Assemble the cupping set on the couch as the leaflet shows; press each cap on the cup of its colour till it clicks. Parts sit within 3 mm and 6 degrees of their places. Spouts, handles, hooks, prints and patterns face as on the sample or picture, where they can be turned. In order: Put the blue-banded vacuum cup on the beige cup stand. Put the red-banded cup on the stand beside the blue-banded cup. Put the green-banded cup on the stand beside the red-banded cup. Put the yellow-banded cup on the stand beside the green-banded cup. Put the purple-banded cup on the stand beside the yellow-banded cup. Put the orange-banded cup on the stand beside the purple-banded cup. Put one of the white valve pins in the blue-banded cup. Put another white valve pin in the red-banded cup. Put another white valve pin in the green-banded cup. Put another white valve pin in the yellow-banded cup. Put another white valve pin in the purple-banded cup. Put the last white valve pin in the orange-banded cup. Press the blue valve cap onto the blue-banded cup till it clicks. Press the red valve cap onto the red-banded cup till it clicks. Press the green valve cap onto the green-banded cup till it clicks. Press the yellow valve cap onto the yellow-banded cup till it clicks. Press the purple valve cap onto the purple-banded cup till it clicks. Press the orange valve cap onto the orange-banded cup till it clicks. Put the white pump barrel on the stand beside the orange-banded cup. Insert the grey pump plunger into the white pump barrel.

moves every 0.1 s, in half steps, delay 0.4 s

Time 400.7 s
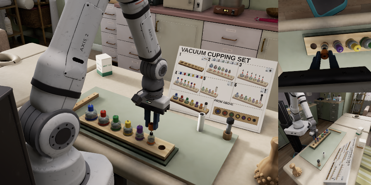C529 R511645454500600500417500555021e481505420

R501520502
R500518500
R500518500
R500520500
R500526500
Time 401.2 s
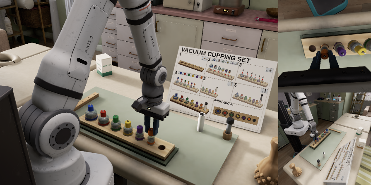C529 R511652454500600500417500555021e485509424

R500532500
R498532501
R498532501
hold
hold
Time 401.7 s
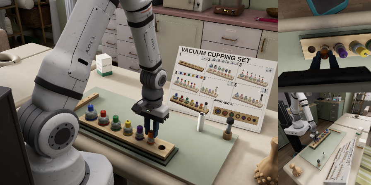C529 R511654454500600501417500555021e487510426

hold
R500514500
R500502500498502501516
R500500500
R499500498500500500500
R499498498
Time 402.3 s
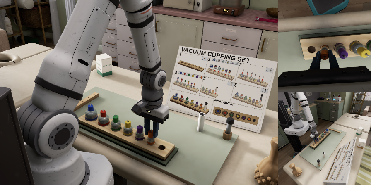C529 R511655454500600501416500555021e487511426

hold
hold
hold
R500488500
R500476500
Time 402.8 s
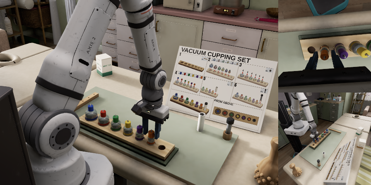C529 R511655454500600500417500555037e487511426

R500464500
R503460501500500500503
R515464509
R533472519
R558484532
R577490544
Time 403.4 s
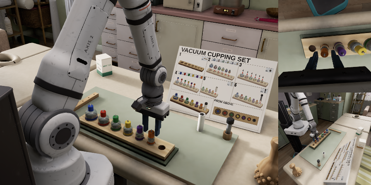C529 R511651454500600500417500555037e484508423

R587496552
R590498555
R592500553
R591502552
R591504552
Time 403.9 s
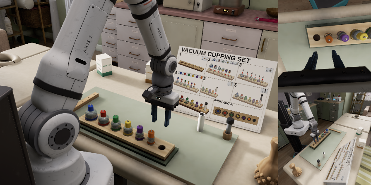C529 R522644460500600500417499555040e486508422

R589506553
R588508551
R582512548
R563516536
R542518526
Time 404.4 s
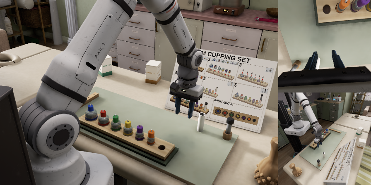C529 R545644474499600500417499555040e498519429

R521512511
hold
R500500500
hold
hold
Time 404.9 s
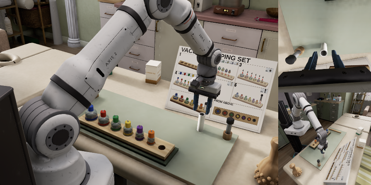C529 R562648484499600500417499555040e508531435

R500510500
R499520498
R500528500
R500528500
R500524500
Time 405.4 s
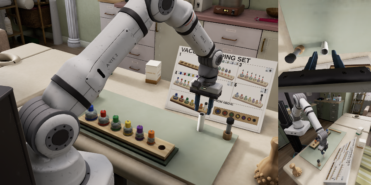C529 R563648485500600501417499555040e508532436

R500518500
R500508500
hold
hold
R500500500500500500477
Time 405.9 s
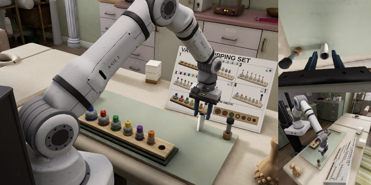C529 R563655485500600500417499555040e510536437

R500500500
hold
hold
hold
hold
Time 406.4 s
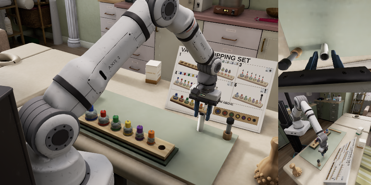C529 R563656485500600500417499555033e510536437

R500500500500500500492
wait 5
R500492500
R498482497
R483466484
R465458470
R441460450
R424468434
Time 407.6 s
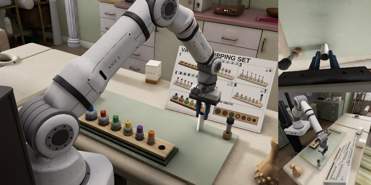C529 R563655485500600500417499555024e510536437

R414478426
R413484424
R413490424
R413494424
R414496426
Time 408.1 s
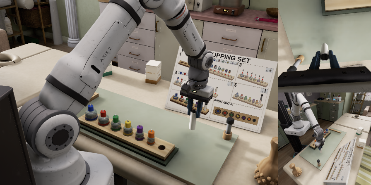C529 R551646474500600501417500555024e503523431

R419500430
R435508444
R455514462
R478512480
hold
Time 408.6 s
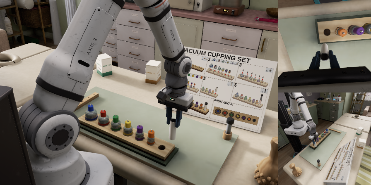C529 R529644455500600501417500555024e490510420

hold
hold
hold
hold
R500502500
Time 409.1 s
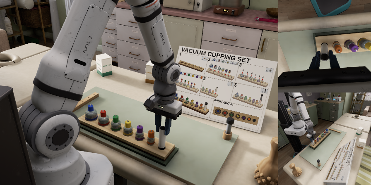C529 R521646448500600500417500555024e487506417

R498508501
R498512501
R500512500
R500510500
R500510500
R500512500
R500512500
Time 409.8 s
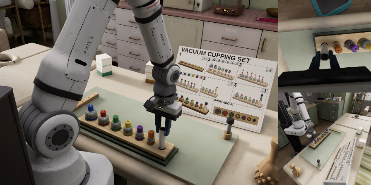C529 R521648448500600500417500555024e487507418

R500508500
hold
R500500500
hold
hold
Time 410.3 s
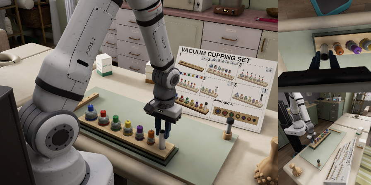C529 R521651448500600500417500555024e489509420

R500500500500500500515
hold
hold
hold
hold
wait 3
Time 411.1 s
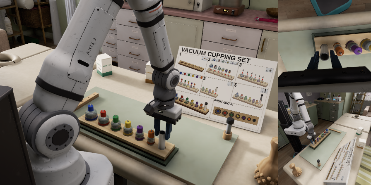C529 R521651448500600500417500555031e490509420

R500478500
R503458501500500500504
R523454507
R547466515
R579478529
R599484535
R611488539
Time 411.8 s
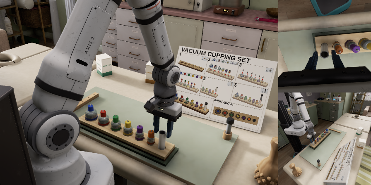C529 R521647448500600500417500555039e487507418

R615492541
R615494541
R615496541
R615498541
R612500541
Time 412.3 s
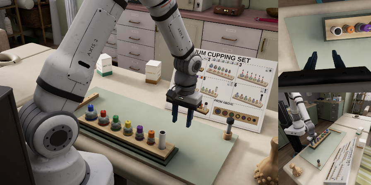C529 R538641454499600500417499555043e494511418

R612506541
R607512540
R585522530
R555526520
R524518509
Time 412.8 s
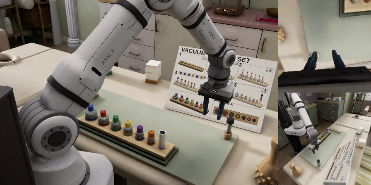C529 R570640466499600500417499555043e509524424

R509508504
hold
hold
R497508499
R497518499
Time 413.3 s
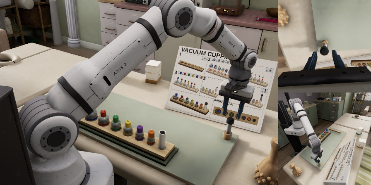C529 R588645472499600500416499555043e520540428

R498526501
R500526500
R500520500
R500514500
R500508500
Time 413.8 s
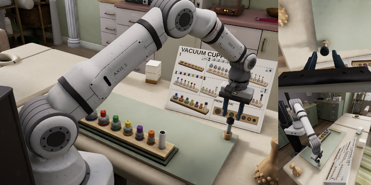C529 R588647472500600501417499555043e521541429

hold
hold
R500498500500500500460
R500500500500500500460
R500500500500500500460
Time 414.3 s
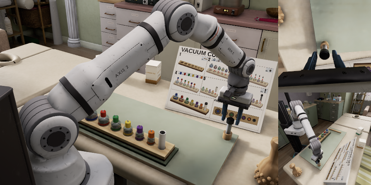C529 R588651472500600501417499555043e522543429

R500500500500500500460
hold
hold
hold
hold
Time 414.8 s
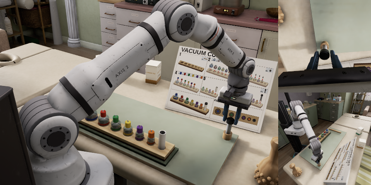C529 R588652472500600501417499555028e522543429

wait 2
R500486500
R500472500
R499458498
R496456498
R483456492
R463460485
R437460478
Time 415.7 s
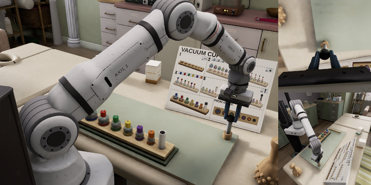C529 R588648472500600501417499555027e521542429

R417460472
R404462468
R402464464
R401468462
R402468464
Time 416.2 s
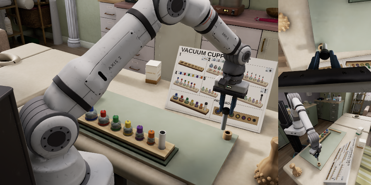C529 R579638469500600501417500555027e515531426

R401470465
R401470465
R400474463
R401476462
R402482464
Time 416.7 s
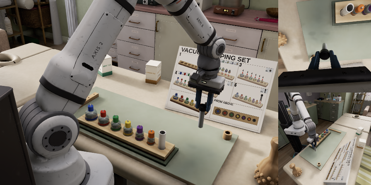C529 R554629460500600501417500555027e497513418

R409488467
R430502475
R454512484
R479514492
hold
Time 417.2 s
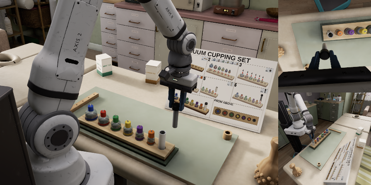C529 R529623451500600501417500555027e479501409

hold
hold
hold
R500504500
R497508499
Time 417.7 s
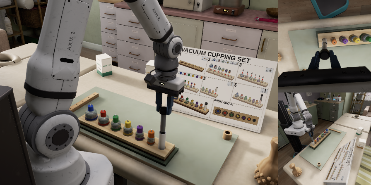C529 R521625448500600500417500555027e473498406

R497510499
R500510500
R500512500
R500512500
hold
hold
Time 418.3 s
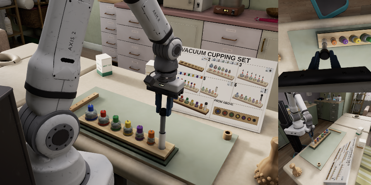C529 R520627448500600500417500555027e474499406

hold
R500512500
R500524500
R500538500
R500546500
R500552500
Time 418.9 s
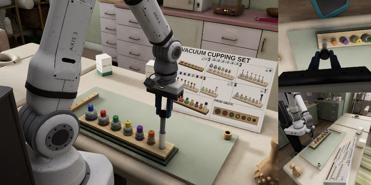C529 R520628448500600500417500555027e475499407

R500552500
R500548500
R499542498
R499532498
R500524500
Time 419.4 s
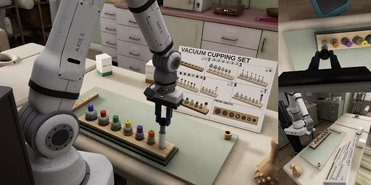C529 R521638448500600500417500555027e480502412

R500518500
R500514500
hold
hold
R500504500
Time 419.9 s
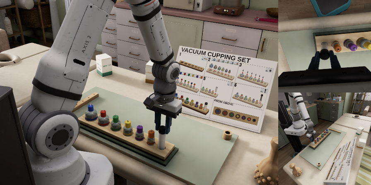C529 R521645448500600500417500555027e486506416

R500500500500500500516
hold
hold
hold
hold
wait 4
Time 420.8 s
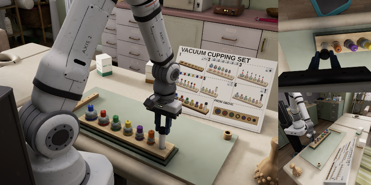C529 R521646448500600500417500555028e486506417

hold
R500480500
R498460501
R493440504
R486434508
R475428516
R464426522
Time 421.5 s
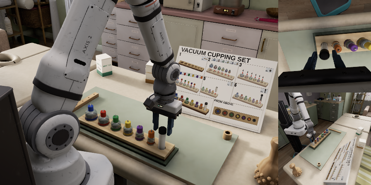C529 R521646448500600500417500555043e486506416

R464438522
R473456517
R485478509
hold
hold
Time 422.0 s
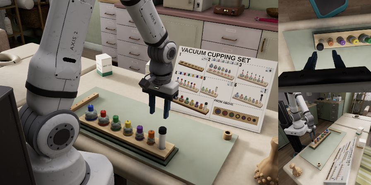C529 R516628451500600501417500555043e473499408

hold
hold
hold
hold
hold
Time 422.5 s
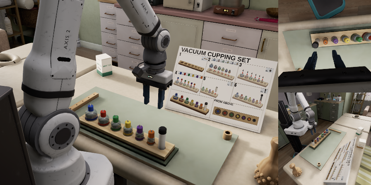C529 R512622454500600500417500555043e468497405

hold
hold
hold
hold
hold
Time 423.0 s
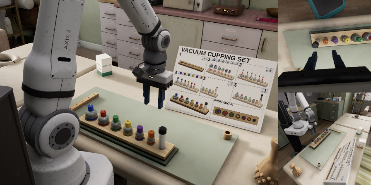C529 R512622454500600500417499555043e468497405

hold
hold
hold
hold
hold
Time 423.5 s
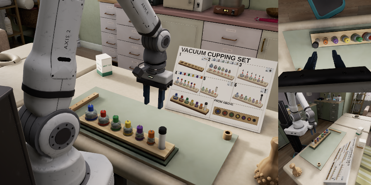C529 R512622454500600500417499555043e468497405

done
